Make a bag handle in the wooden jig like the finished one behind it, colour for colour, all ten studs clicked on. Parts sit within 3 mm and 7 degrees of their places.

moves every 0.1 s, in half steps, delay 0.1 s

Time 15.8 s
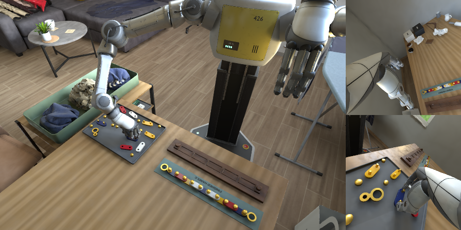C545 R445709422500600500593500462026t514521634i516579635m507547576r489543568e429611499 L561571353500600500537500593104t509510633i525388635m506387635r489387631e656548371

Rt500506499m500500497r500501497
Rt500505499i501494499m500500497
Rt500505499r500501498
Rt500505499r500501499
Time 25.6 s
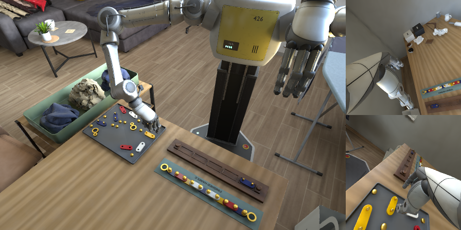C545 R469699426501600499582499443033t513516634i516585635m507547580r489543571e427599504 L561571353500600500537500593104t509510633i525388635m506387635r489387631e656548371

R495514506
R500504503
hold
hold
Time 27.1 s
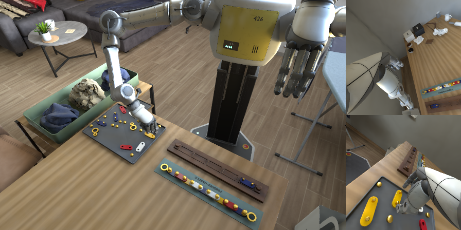C545 R466705427500600500582499443035t513516634i516586635m507547580r489543571e427603505 L561571353500600500537500593104t509510633i525388635m506387635r489387631e656548371

R503516500
R501512501
hold
hold
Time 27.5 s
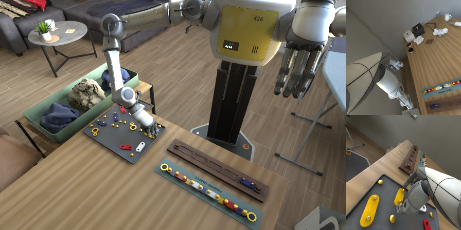C545 R466709427500600500582499443035t513516634i516586635m507547580r489543571e428606504 L561571353500600500537500593104t509510633i525388635m506387635r489387631e656548371

hold
Rt500503500i500497500
R503498500t501504500i500495500
hold
Rt501503500i500495500
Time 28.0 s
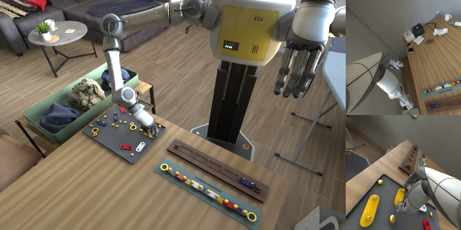C545 R467709427500600499582499443031t513518634i516583635m507547580r489543571e428606504 L561571353500600500537500593104t509510633i525388635m506387635r489387631e656548371

Ri500495500
Rt500502500i500495500
Rt500499500i500499500
Rt500504499i500496499m500500499r500500499
Rt500505499i500495499m500500497r500500497
Rt500507499m500500496
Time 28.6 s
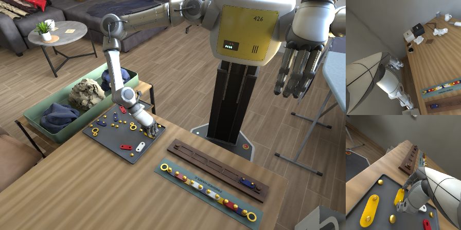C545 R467709427500600499582499443027t514520634i516579635m507547579r489543570e428606504 L561571353500600500537500593104t509510633i525388635m506387635r489387631e656548371

Rt500506500r500500497
Rt500506500i501495500m500500497r500500497
Rt500505500m500500497r500500497
Rt500505499i501494499m500500497r500501497
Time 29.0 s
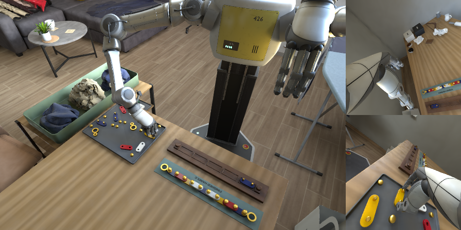C545 R467709427500600499582499443026t514521634i516579636m507547575r489543566e428606504 L561571353500600500537500593104t509510633i525388635m506387635r489387631e656548371

hold
Rt500505499m500501498
hold
R501496501
R501490501
R501482501
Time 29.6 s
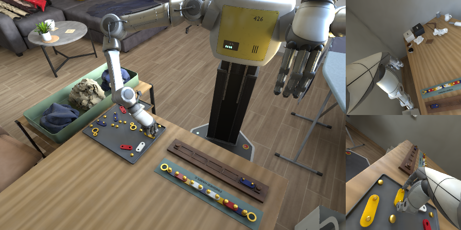C545 R466708427500600500582499443027t514520634i517578635m507548572r489544564e428606504 L561571353500600500537500593104t509510633i525388635m506387635r489387631e656548371

R504476501
R506472500
R511466497
R523464486
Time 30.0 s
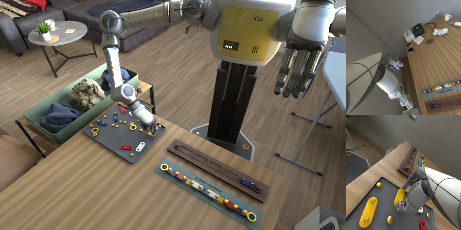C545 R467703427500600499582499443027t514520634i517578635m507548572r489544564e427603505 L561571353500600500537500593104t509510633i525388635m506387635r489387631e656548371

R541468476
R559474465
R573482459
R581488450
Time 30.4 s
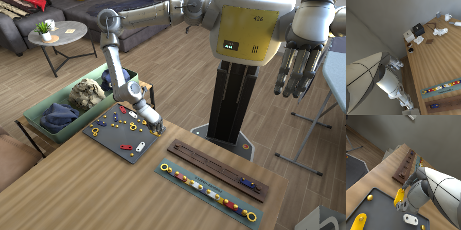C545 R477698421500600499582500443027t514520634i517578635m507548572r489544564e427599499 L561571353500600500537500593104t509510633i525388635m506387635r489387631e656548371

R590492447
R595494443500502500500
R598496443
R599496442
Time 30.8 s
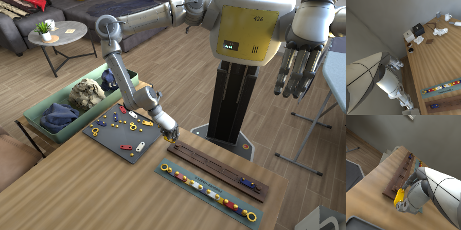C545 R495697409500600500581500442027t514520634i517578635m507548572r489544564e429599480 L561571353500600500537500593104t509510633i525388635m506387635r489387631e656548371

R598496440
R597496442
R598496443
R598496443
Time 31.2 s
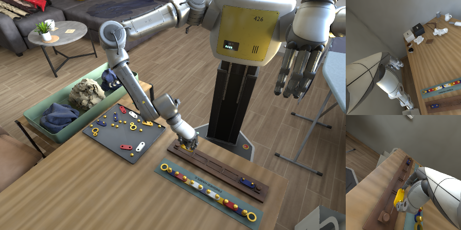C545 R515697396500600500582500442027t514520634i517578635m507548572r489544564e439595453 L561571353500600500537500593104t509510633i525388635m506387635r489387631e656548371

R598496443500502500500
R597496445
R597498445
R592498446
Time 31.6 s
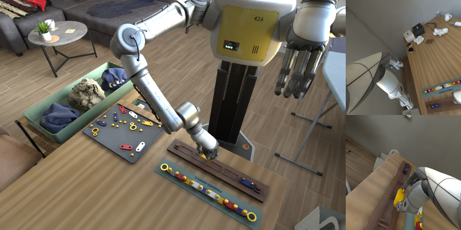C545 R536697383500600500581500441027t514520634i517578635m507548572r489544564e458588429 L561571352500600500537500593104t509510633i525388635m506387635r489387631e656548371

R586498451e587502441
R573500459e580500451
R561504466
R547506475
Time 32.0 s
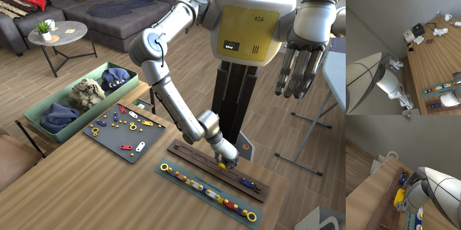C545 R553697373500600501581500441027t514520634i517578635m507548572r489544564e477586415 L561571352500600500537500593104t509510633i525388635m506387635r489387631e656548371

R533508482499502499500e536516484
R519506491e522514491
hold
hold
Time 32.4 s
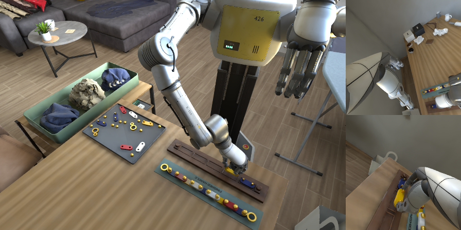C545 R560699368500600500581500441027t514520634i517578635m507548572r489544564e485588411 L561571352500600500537500593104t509510633i525388635m506387635r489387631e656547371

hold
hold
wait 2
R499500507
hold
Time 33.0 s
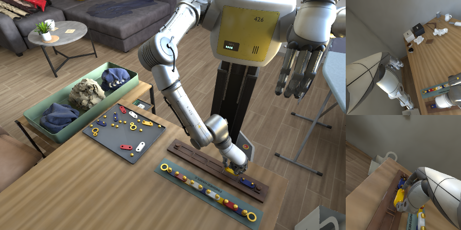C545 R560699368500600500581500441027t514520634i517578635m507548572r489544564e485588411 L561571352500600500537500593104t509510633i525388635m506387635r489387631e656548371

R499498504
hold
hold
R500508503
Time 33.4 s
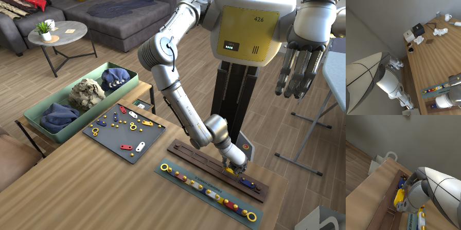C545 R559699369500600500581500441027t514520634i517578635m507548572r489544564e485588411 L561571352500600500537500593104t509510633i525388635m506387635r489387631e656548371

R500518503
R502524504
R499524504
R499516504
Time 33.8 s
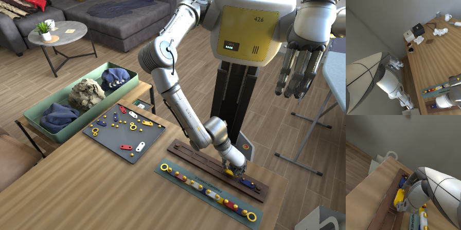C545 R559703369500600500581500441027t514520634i517578635m507548572r489544564e485592411 L561571352500600500537500593104t509510633i525388635m506387635r489387631e656548371

R500510503
R500506503
hold
R500500503
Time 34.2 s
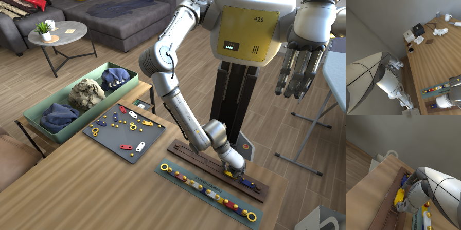C545 R559706369500600500581500441027t514520634i517578635m507548572r489544564e485595412 L561571352500600500537500593104t509510633i525388635m506387635r489387631e656548371

hold
hold
hold
Rt500503500i500498500
Rt500499500i500499500
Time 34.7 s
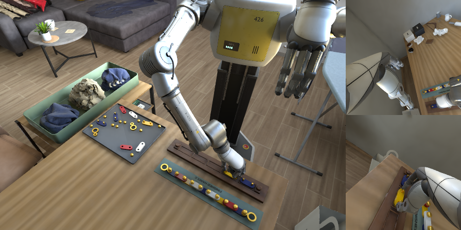C545 R559706369500600500581500441027t514520634i517578635m507548572r489544564e485595412 L561571352500600500537500593104t509510633i525388635m506387635r489387631e656548371

Ri500501500
Rt500499500
Rt500499500i500501500
Rt500499500i500501500
Rt499496500i500505500
Ri500506500m500499504r500499503
Rm500499506r500499505
Rt500499500i500503500m500500506r500499506
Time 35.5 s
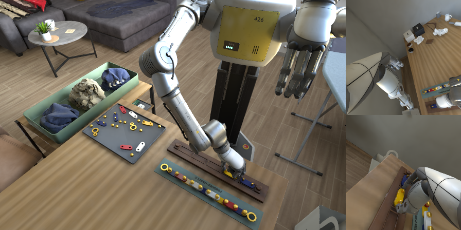C545 R559706369500600500581500441034t513516634i516584635m507548572r489544565e485595412 L561571352500600500537500593104t509510633i525388635m506387635r489387631e656548371

Rm500500505r500500504
hold
R499496504
Rr500500501
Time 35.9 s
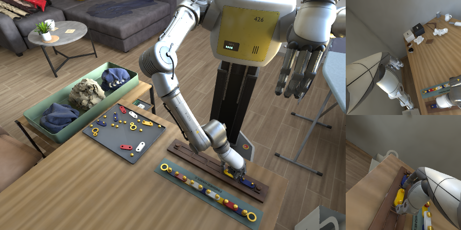C545 R559706369500600500581500441036t513514634i516586635m507547579r489543571e485595412 L561571352500600500537500593104t509510633i525388635m506387635r489387631e656548371

R502490504500502500500
R502480504500504500500
R496470507499506501500
R485464513499510501500e514438491
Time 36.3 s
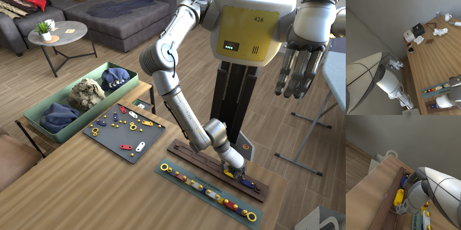C545 R559704369501600500580500440036t513514634i516586635m507547580r489543571e486592411 L561571352500600500537500593104t509510633i525388635m506387635r489387631e656548371

R469462525500512500500e492442503
R444470538500512500500e464452516
R429478548500512500500e444470525
R419486553500512500500e424486536
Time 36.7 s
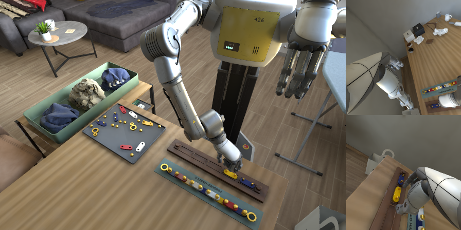C545 R553697373500600500575500434036t513515634i516586635m507547580r489543571e487577411 L562571352500600500537500593104t509510633i525388635m506387635r489387631e656548371

R412492558500512500500e406502549
R409498561500512500500e394512563
R408500562501512499500
R406498561500512500500
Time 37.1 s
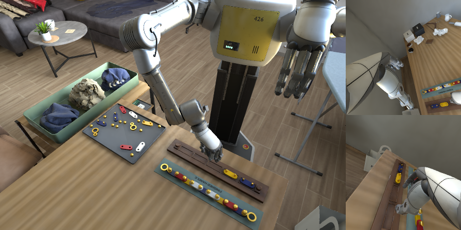C545 R534695385500600499568500427036t513515634i516586635m507547580r489543571e468575420 L561571352500600500537500593104t509510633i525388635m506387635r489387631e656548371

R408500562500510500500
R408500562501510501500
R408500562501512501500
R409500561500512500500
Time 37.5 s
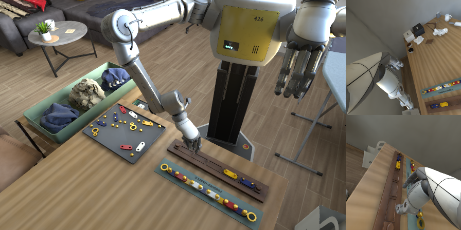C545 R514695398500600499562499422036t513515634i516586635m507547580r489543571e450576437 L561571353500600500537500593104t509510633i525388635m506387635r489387631e656548371

R409500561501512499500
R408498559501512499500
R406498561501512501500
R408500559500512500500
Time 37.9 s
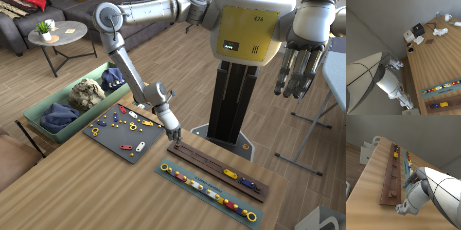C545 R495695410501600500555499416036t513515634i516586635m507547580r489543571e434578461 L561571353500600500537500593104t509510633i525388635m506387635r489387631e656548371

R411500559500512500500
R411500559500512500500
R411498559500512500500
R411498559500512500500
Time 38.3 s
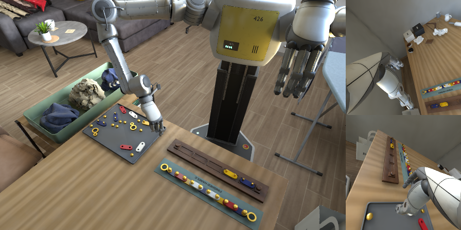C545 R475696423500600499547499412036t513515634i516586635m507547580r489543571e426583491 L561571353500600500537500593104t509510633i525388635m506387635r489387631e656548371

R412498558500512500500
R413498556500512500500
R413498556499512501500
R412500558499512501500
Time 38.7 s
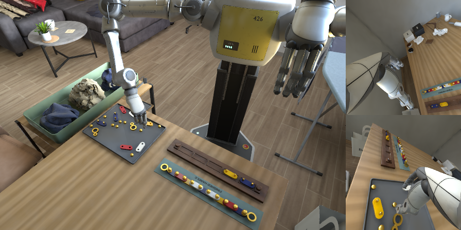C545 R455695435501600500539500408036t513515634i516586635m507547580r489543571e428589520 L561571353500600500537500593104t509510633i525388635m506387635r489387631e656548371

R411500559499512501500
R411502559500512500500
R415504558500514500500
R422508553499514501500
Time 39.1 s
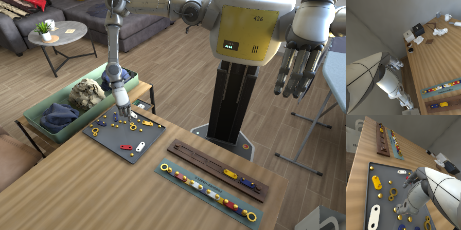C545 R436695448500600500532500405036t513515634i516586635m507547580r489543571e432589535 L561571353500600500537500593104t509510633i525388635m506387635r489387631e656548371

R431512545499512501500
R444516538500512503500
R459518530501512501500
R475522521500510500500
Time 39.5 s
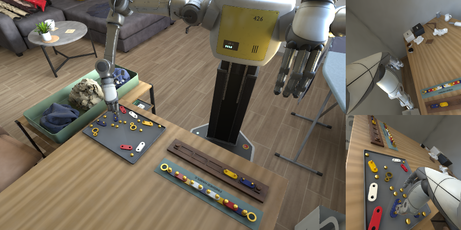C545 R420698457500600499523499403036t513515634i516586635m507547580r489543571e434591542 L561571353500600500537500593104t509510633i525388635m506387635r489387631e656548371

R488518510499506501500
R496510504
hold
R504498501501500501500
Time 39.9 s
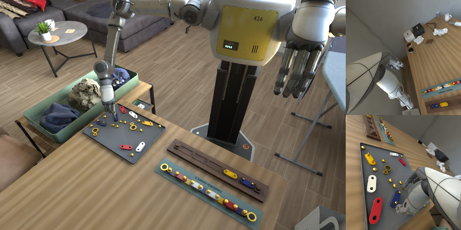C545 R416702460500600499518499402036t513515634i516586635m507547580r489543571e435595543 L561571353500600500537500593104t509510633i525388635m506387635r489387631e656548371

hold
hold
hold
hold
R504496498
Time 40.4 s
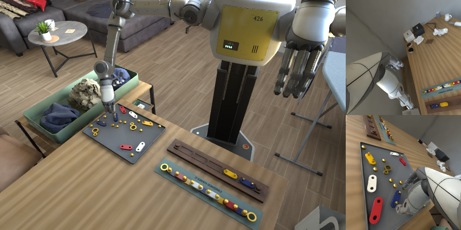C545 R416702460500600500518500402036t513515634i516586635m507547580r489543571e435594543 L561571353500600500537500593104t509510633i525388635m506387635r489387631e656548371

hold
hold
hold
R503508500
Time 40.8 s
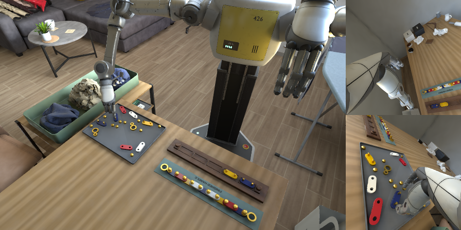C545 R417702460500600500518500402036t513515634i516586635m507547580r489543571e435594543 L561571353500600500537500593104t509510633i525388635m506387635r489387631e656548371

R503518500500498500500
R503522500
R501520501
R503516503
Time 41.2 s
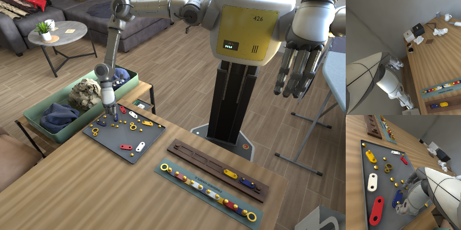C545 R417707459500600500519500402036t513515634i516586635m507547580r489543571e435599542 L561571353500600500537500593104t509510633i525388635m506387635r489387631e656548371

R503510503
R501504501
hold
hold
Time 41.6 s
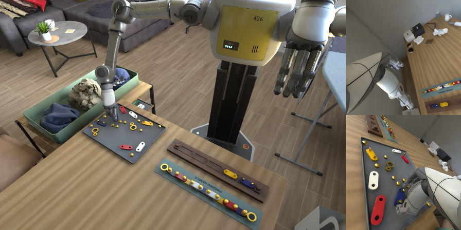C545 R416709460500600500519500402036t513515634i516586635m507547580r489543571e435600542 L561571353500600500537500593104t509510633i525388635m506387635r489387631e656548371

hold
Rt500502500i500497500
R503498503t501503500i500495500
hold
R503498500t501503500i500495500
R503498500i500495500
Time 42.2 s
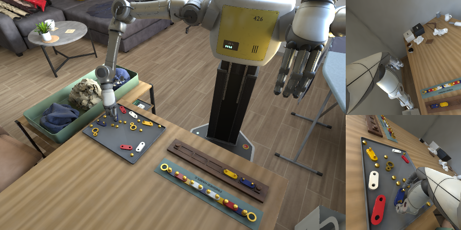C545 R417709460500600500519500402032t513517634i516582635m507547580r489543571e435600542 L561571353500600500537500593104t509510633i525388635m506387635r489387631e656548371

Rt501503500i500495500
Rt501503500i500495500
Rt499500500i500499500
Rt500504499i500495499m500500499r500500499
Rt500505499m500500496r500500497
R501498501t500507499i500494499
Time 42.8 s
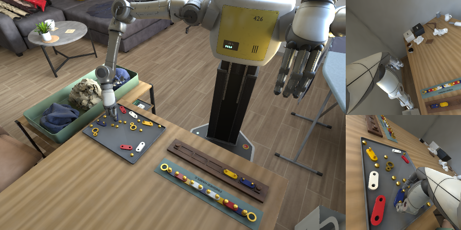C545 R417709460500600500519500402027t513519634i516578635m507547579r489543571e435601542 L561571353500600500537500593104t509510633i525388635m506387635r489387631e656548371

Rt500506500m500500497r500500497
Rt500506500i501494499m500500497r500500497
Rt500506499m500500497r500500497
Rt500506499m500500497r500501497
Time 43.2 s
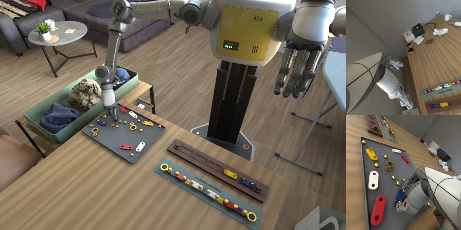C545 R417709460500600500519500402027t513519634i516578635m507547575r489543567e435601542 L561571353500600500537500593104t509510633i525388635m506387635r489387631e656548371

hold
hold
R501492501t500506499m500501499r500501499
R501484501
R504478501
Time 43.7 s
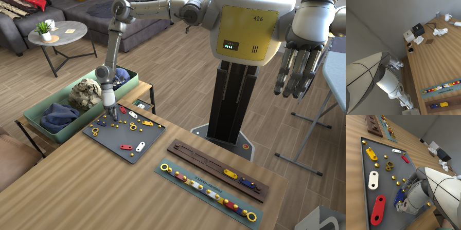C545 R416708460500600500519500402027t513519634i517577635m507547572r489545564e435600542 L561571353500600500537500593104t509510633i525388635m506387635r489387631e656548371

R506472500
R511466497500498500500
R519462491500494500500
R536466479500488500500
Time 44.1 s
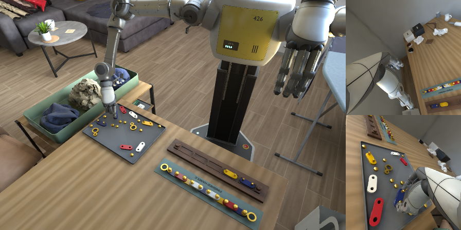C545 R417703459500600500519500402027t513519634i517577635m507548572r489545564e434595542 L561571353500600500537500593104t509510633i525388635m506387635r489387631e656548371

R554472468500486500500
R570480459500486500500t500506500
R581486453499486499500
R590490447499486499500
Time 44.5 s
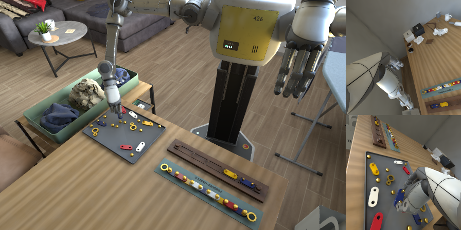C545 R428698453500600500528500404027t513519634i517577635m507548572r489545564e433590538 L561571353500600500537500593104t509510633i525388635m506387635r489387631e656548371

R597494442500486500500
R598496440500486500500
R599496439499486499500
R599496439500484497500
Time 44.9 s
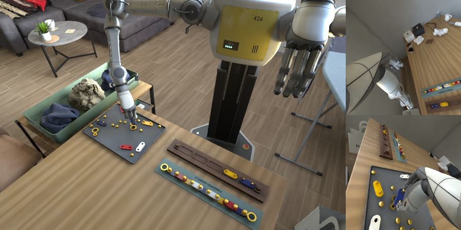C545 R447697440499600500538500407027t513519634i517577635m507548572r489545564e429590527 L561571353500600500537500593104t509510633i525388635m506387635r489387631e656548371

R599496439501484499500
R601496438500486500500t500506499
R601496438500486500500
R599496439501486499500e513464335 Le499504499
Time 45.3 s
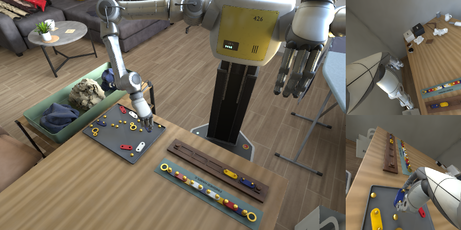C545 R468697427500600499548499412027t513519634i517577635m507548572r489545564e426588504 L561571353500600500537500593104t509510633i525388635m506387635r489387631e656548371

R599494442500486500500e529462329 Le499504499
R598494440501484501500e542468338
R597496442501484501500e554476349
R598498440500486500500t500506499e562488364
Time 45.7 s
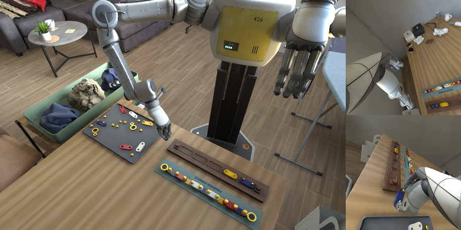C545 R489697414500600499557499418027t513519634i517577635m507548572r489545564e431580469 L561571352500600500537500593104t509510633i525388635m506387635r489387631e656548371

R599498442500486500500t500506499
R599498442500486500500t500506499
R598496440500486500500t500506499
R599498442500486500500t500506499
